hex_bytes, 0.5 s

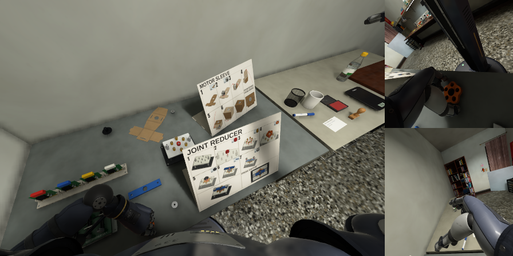R 441 69 372, -1 40 92, 94 -31 14, 96, tips 15 -12 123, 21 106 124, 4 106 125, -13 107 122, -28 104 102. L -181 632 31, 0 100 0, -91 1 42, 48, tips 15 -5 125, 15 -93 127, 6 -43 75, -10 -40 66, -22 -39 60. Base. Camera 654, 0 79 62, 100 0 0

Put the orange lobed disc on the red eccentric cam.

8008008008008008000008008008008008008008008008008008008008008008007FE8018538008008008717FE7A87FE8027CB7FA800800800800800800800800800800800800
